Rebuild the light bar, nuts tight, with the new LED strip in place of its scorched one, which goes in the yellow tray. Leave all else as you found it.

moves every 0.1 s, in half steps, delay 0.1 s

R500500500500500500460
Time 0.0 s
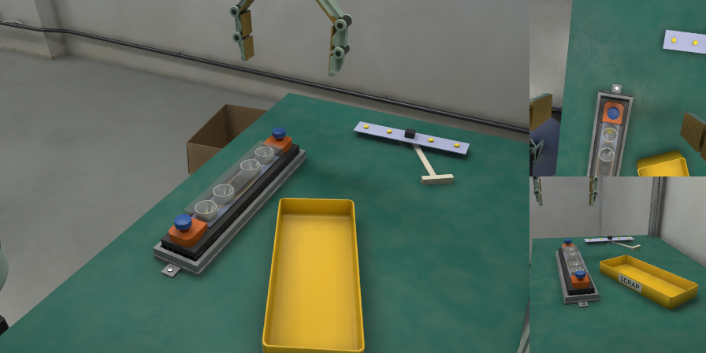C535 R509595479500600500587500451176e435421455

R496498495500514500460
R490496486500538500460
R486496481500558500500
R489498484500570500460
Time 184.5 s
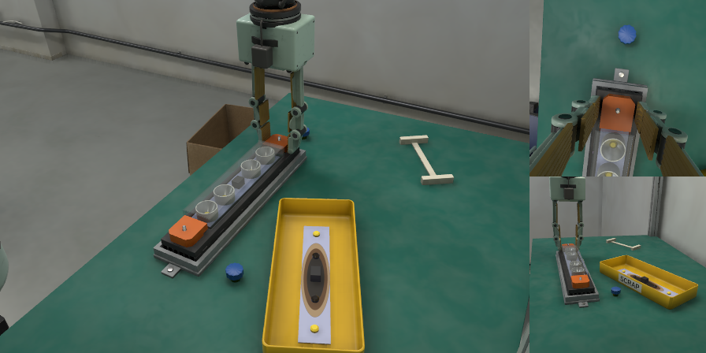C535 R502628469500600500586500449061e452438455

hold
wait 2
R500482500
R503466503500496500481
R512456520500476500500
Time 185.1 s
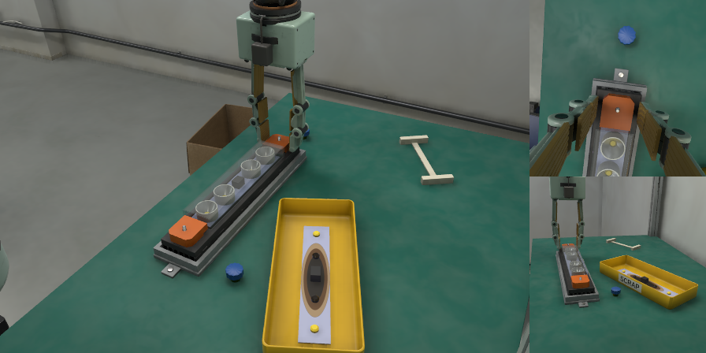C535 R502624469500600500587500450062e450435454

R524460541500452500500
R529472552500434500500
R532490556500424500500
R534502557500418500500
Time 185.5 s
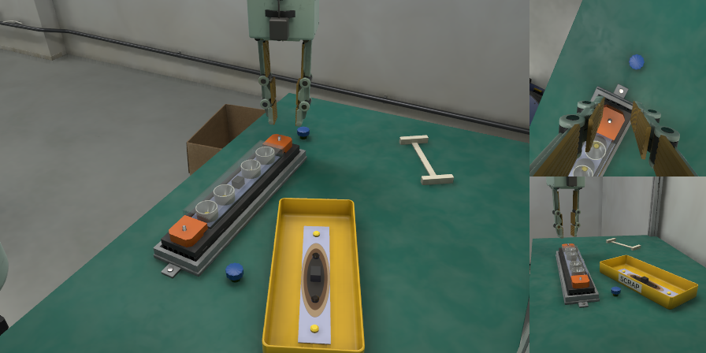C535 R508618479499600500600501494043e448435459

R534506557502420499500
R531514554501424498500
R528526548501430498500
R520530534502454499500
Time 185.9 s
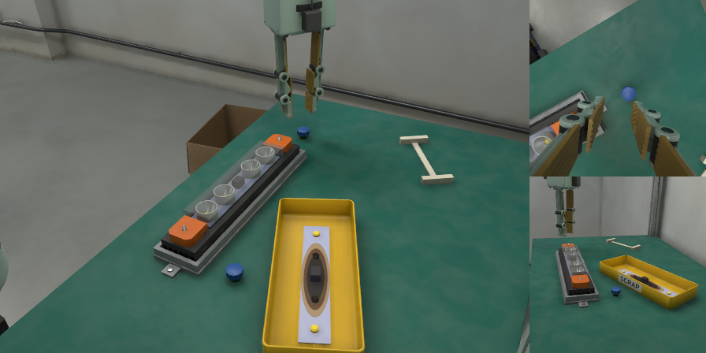C535 R515621491499600499586501550043e451441467

R511526516504478499500
R503516503503494497500
hold
hold
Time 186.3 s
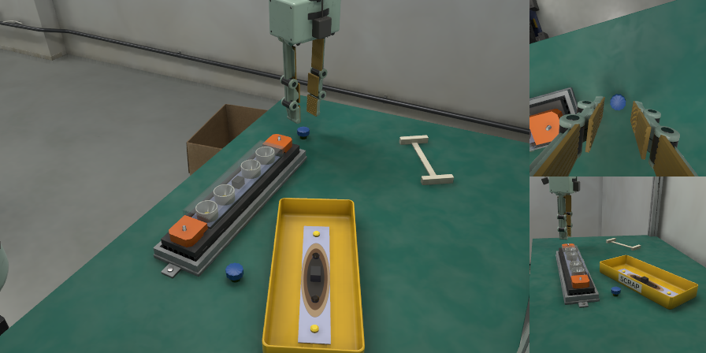C535 R516625493500600500581500559043e453444469

hold
R498526501500500500500
R499550502
R501554502
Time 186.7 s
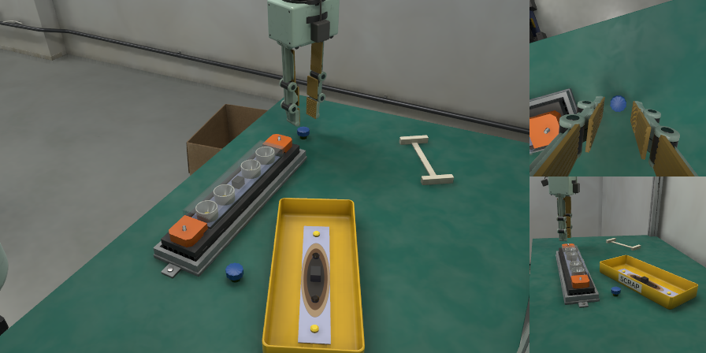C535 R516631494500600500581501559043e456448470

R500534500
R500516500
hold
hold
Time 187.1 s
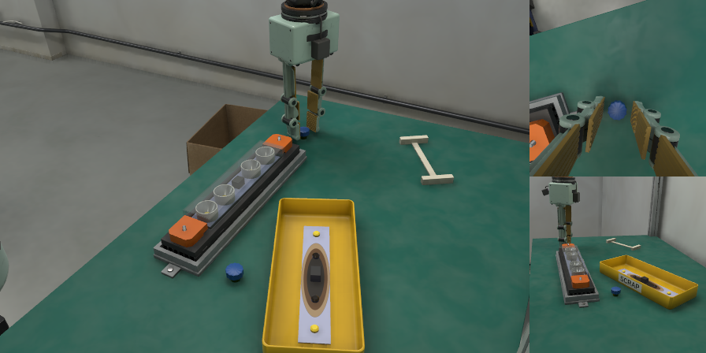C535 R516635494500600500581500558043e458451471

R500498500500500500478
hold
R500500500
hold
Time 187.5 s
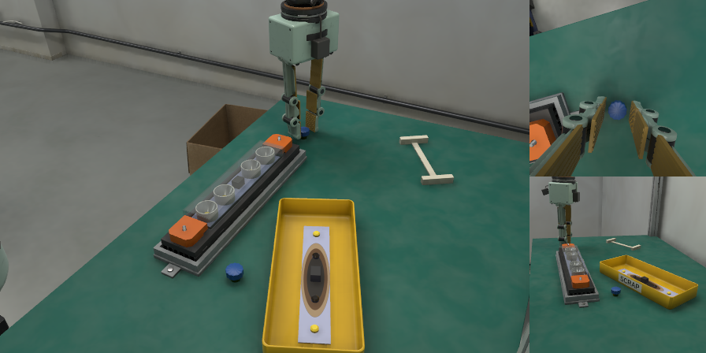C535 R516635494500600500581500558026e458451471

hold
hold
R500500500500500500494
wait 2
R500494500
R500484500500498500500
R499462496500488500500
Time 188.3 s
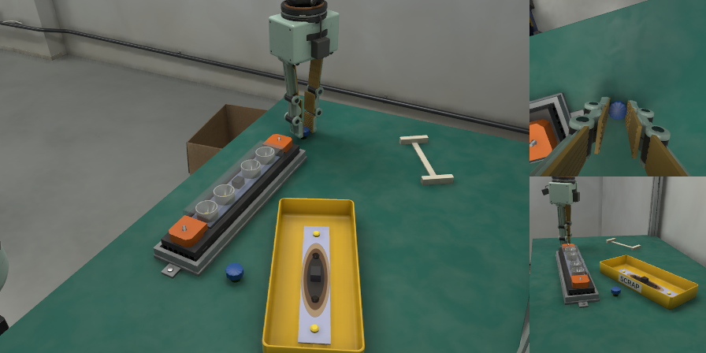C535 R516634494500600500581500559026e457450470

R496440493500474500500
R488426480500452500500
R481426468500434500500
R472446450501428502500
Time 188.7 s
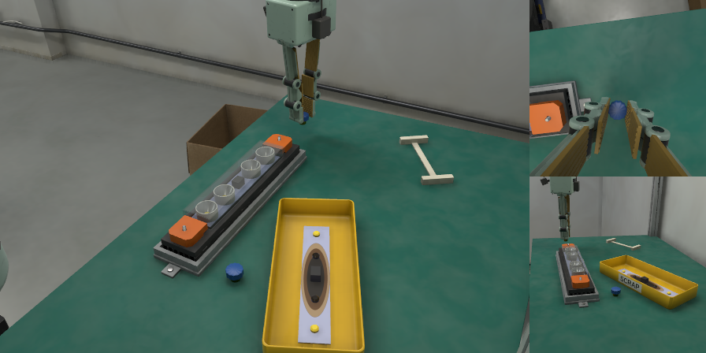C535 R515621491501600500562499579026e449438465

R464468435499428502500
R460488428497432503500
R458498429497440503500
R466506445497458503500
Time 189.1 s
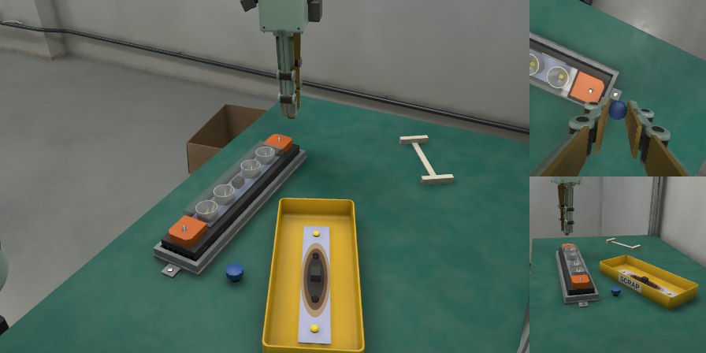C535 R508615479501600501519499598026e445431458

R477510463499480502500
R489510482497494503500
R498506492
R500500500498500501500
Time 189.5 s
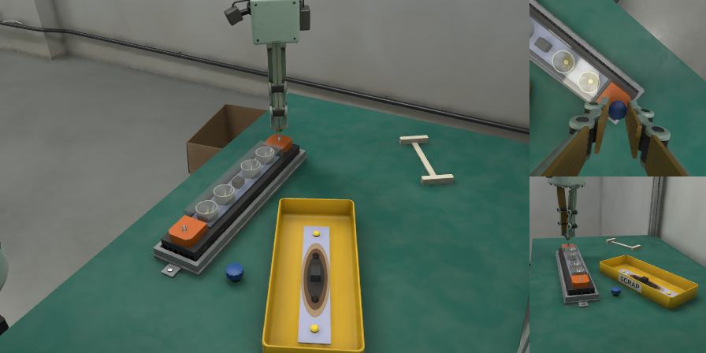C535 R502616470500600500499500600026e445430453

hold
hold
R500508500
R500516500
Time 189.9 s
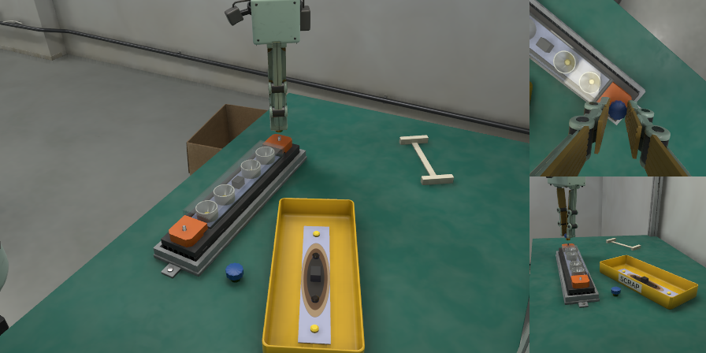C535 R502616470500600500499500600026e445430454

R500522500
R500520500
R500514500
R500506500
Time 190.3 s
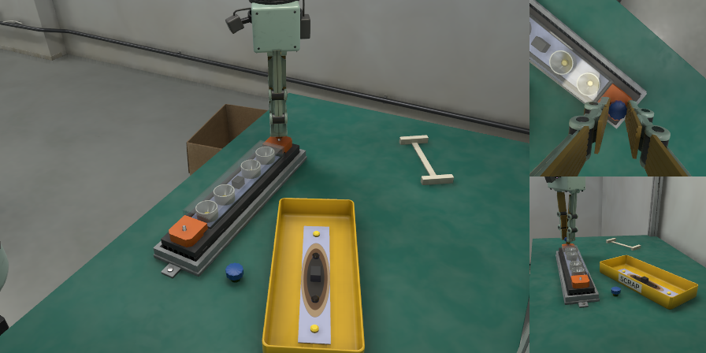C535 R502621470500600500499500600026e447433454

hold
hold
R500502500500534500500
R500502500500568500500
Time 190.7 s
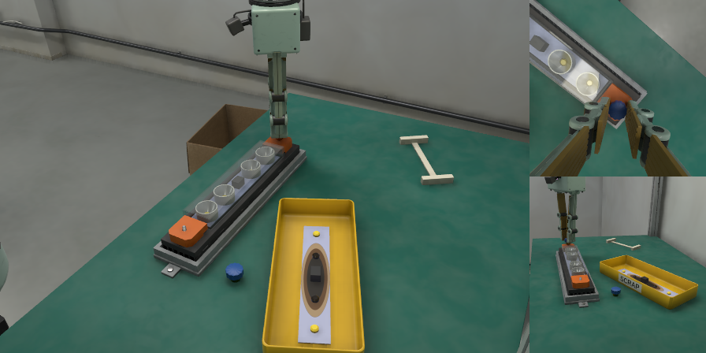C535 R502621470500600500502500600026e447433454

R500502500500580500500
R500502500500580500500
R500502500500580500500
R500502500500580500500
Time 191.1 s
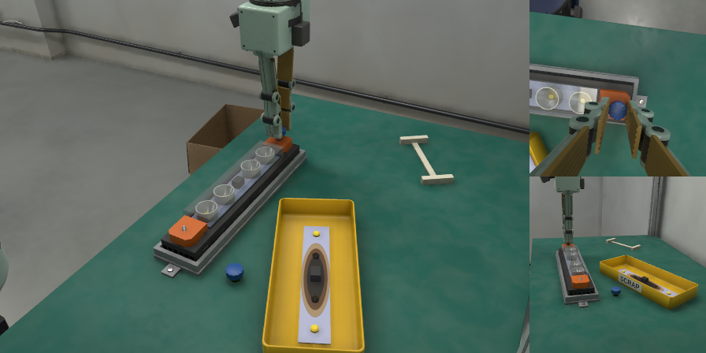C535 R502621470500600500564500577026e448433454

R500502500500580500500
R500502500500580500500
R500502500500580500500
R500502500500578500500
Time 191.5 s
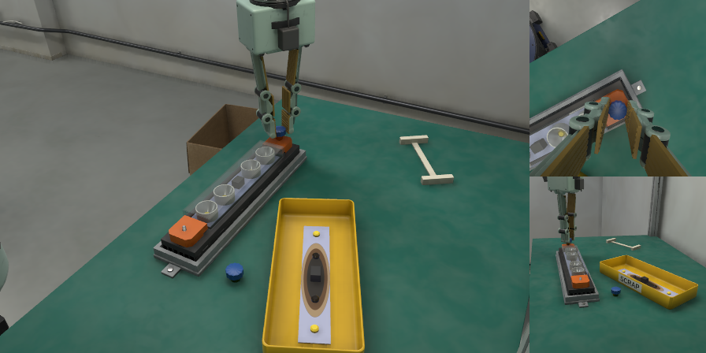C535 R502621470500600500597500526026e448433454

R500502500500578500500
R500502500500580500500
R502502499500580500500
R502502499499580498500
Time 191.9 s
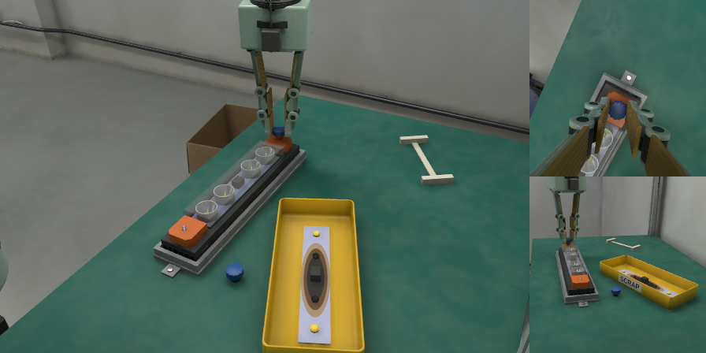C535 R503621470500600500596500473026e448433454

R502502499500578500500
R502502499500578500500
R502502499499580498500
R500502500499580498500
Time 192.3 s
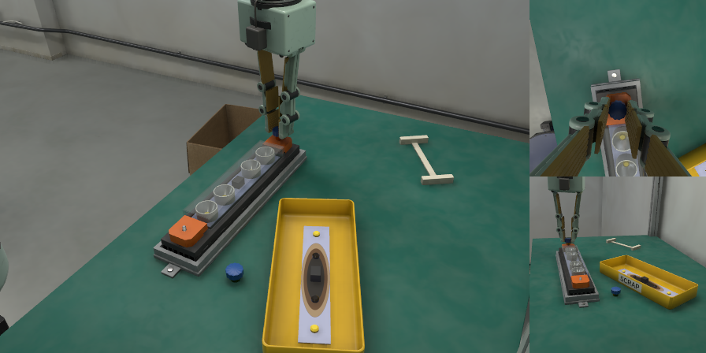C535 R503621470500600500558500418026e448433454

R502502499500578500500
R502502499500578500500
R502502499500580500500
R500502500500580500500
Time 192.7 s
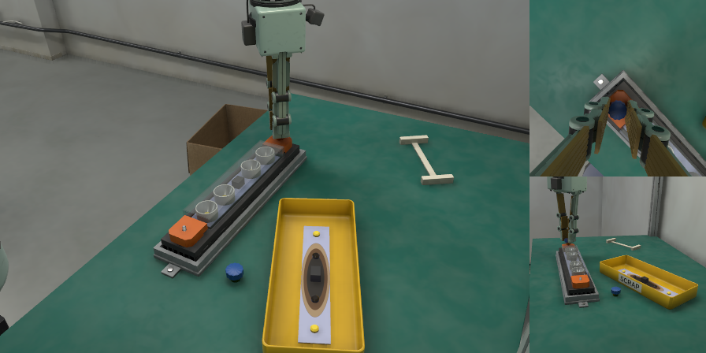C535 R503621470500600500500500400026e448433454

R502502499500580500500
R500502500500578500500
R500502500500578500500
R500502500500580500500
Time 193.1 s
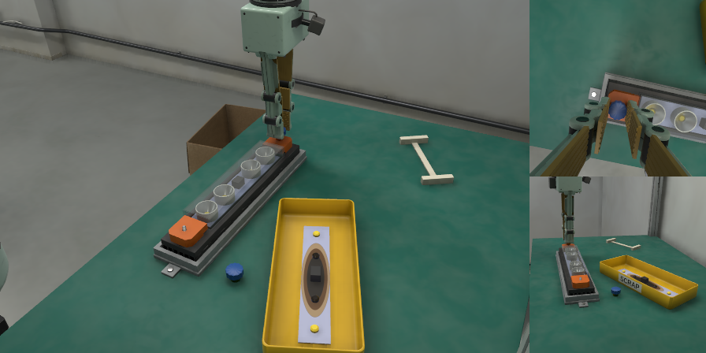C535 R503621470500600500443500418026e448433454

R500502500500580500500
R500502500500580500500
R500502500500578500500
R500502500500578500500
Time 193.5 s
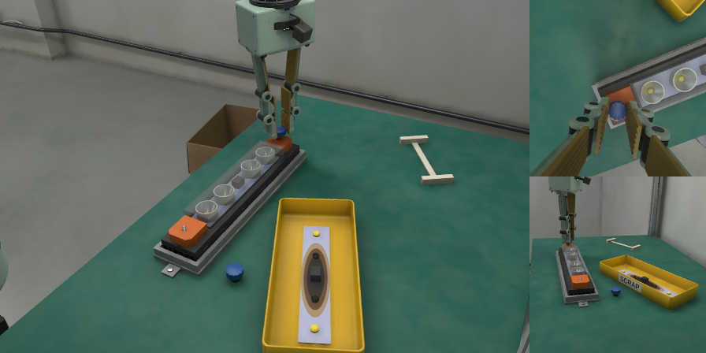C535 R503621470500600500406500465026e448433454

R500502500500580500500
R500502500500580500500
R500502500500578500500
R500502500500578500500
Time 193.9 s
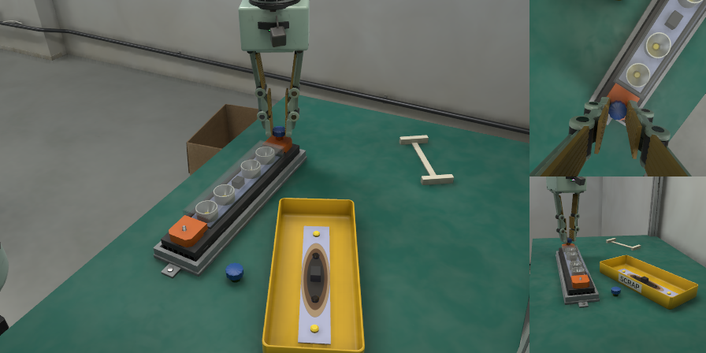C535 R502621470500600500403500525026e448433454

R500502500500580500500
R500502500500580500500
R500502500500580500500
R500502500502570499500
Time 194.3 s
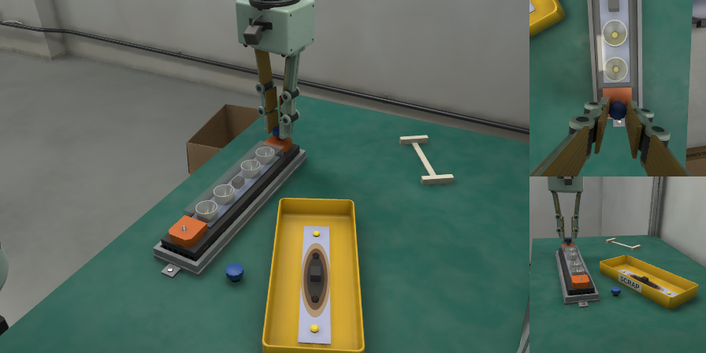C535 R502621470500600500435500576026e448433454

R500502500500538500500
hold
R500502500500502500500
hold
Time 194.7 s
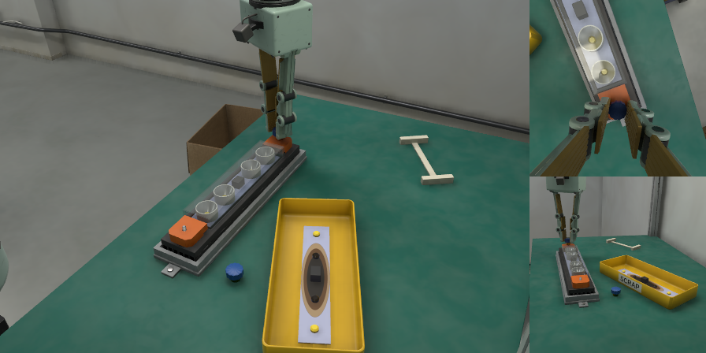C535 R502621470500600500449500586026e448433454

hold
R500502500500498500510
R500502500500498500509
hold
hold
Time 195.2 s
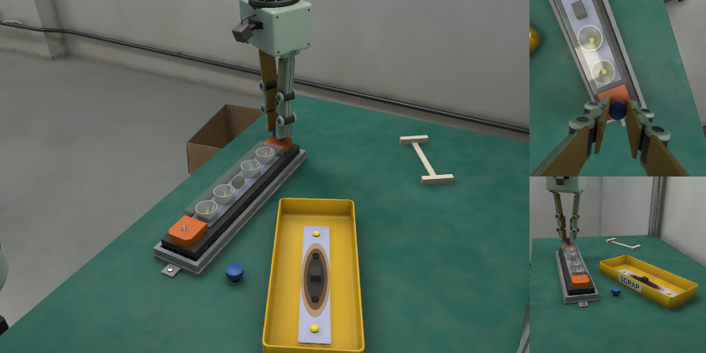C535 R502621470500600500449500586026e448433454

hold
hold
R500500500500490500500
R500500500500458500500
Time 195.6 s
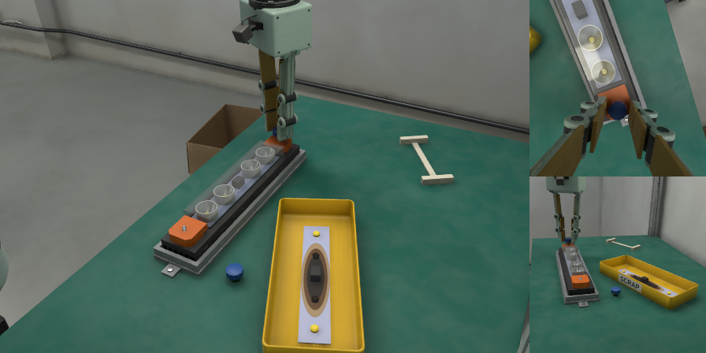C535 R502621470500600500448500585035e448433454

R500500500500430500500
R500500500500420500500
R500500500500420500500
R500500500500420500500
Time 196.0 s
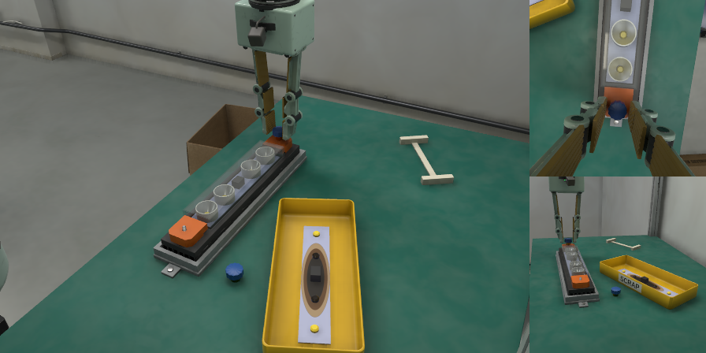C535 R502621470500600500409500542035e448433454

R500500500500420500500
R500500500500420500500
R500500500500420500500
R500500500500420500500
